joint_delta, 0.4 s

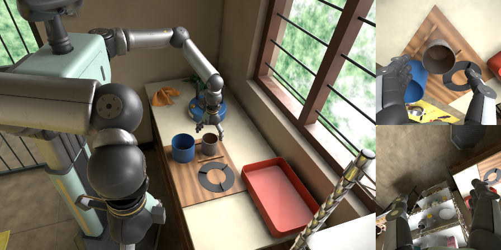R joints -7 139 4 93 -79 48 13, 434 -514 584, 0 0 -100, 0 100 0, 126, tips 0 -75 145, 23 74 147, 0 74 147, -23 74 147. L joints 87 36 -114 85 -63 0 -69, 557 244 155, 0 -1 -100, 88 -47 0, 112, tips 0 66 145, 23 -64 147, 0 -64 147, -23 -64 147. Torso joints 867. Base. Camera 551 -708 1089, -9 73 -68, 99 12 1

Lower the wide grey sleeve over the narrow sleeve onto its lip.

R500500500500500500500500 L490497498493510496495501t500500499i500500500m500500500r500500500 B500500500
